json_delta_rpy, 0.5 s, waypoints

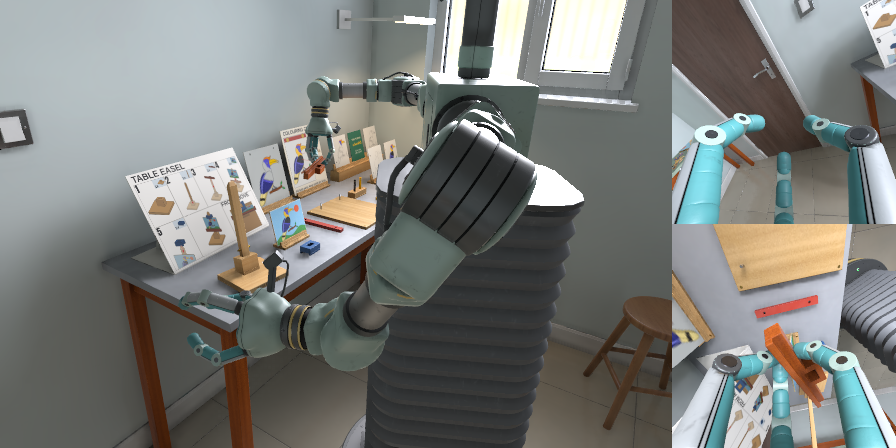R 422 -526 1008, 3 21 -98, -38 91 18, 10, tips 0 -12 144, 20 9 147, -6 -1 143. L 448 419 1019, 97 -22 -13, -22 -97 0, 51, tips 0 34 147, 29 -16 146, -29 -17 147. Base. Camera 185 951 1405, 10 -92 -39, -99 -12 1

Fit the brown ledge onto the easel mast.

{"right": {"position": {"x": -0.1, "y": -0.3, "z": 0.2}, "rotation": {"roll": 0.1, "pitch": 0.0, "yaw": 0.0}, "grip": 0.00, "thumb": {"thumb_x": 0.0, "thumb_y": 8.0, "thumb_z": -4.0}, "index": {"index_x": -20.0, "index_y": -13.1, "index_z": -11.2}, "middle": {"middle_x": 15.0, "middle_y": 1.0, "middle_z": -8.0}}, "left": {"position": {"x": -0.1, "y": -0.3, "z": 0.3}, "rotation": {"roll": 0.1, "pitch": 0.0, "yaw": 0.0}, "thumb": {"thumb_x": 0.0, "thumb_y": 0.1, "thumb_z": 0.0}, "index": {"index_x": -0.6, "index_y": -0.6, "index_z": 0.7}, "middle": {"middle_x": 0.7, "middle_y": 0.5, "middle_z": 0.3}}, "base": {"forward": -5.7, "left": 97.2, "turn_left": 6.4}}
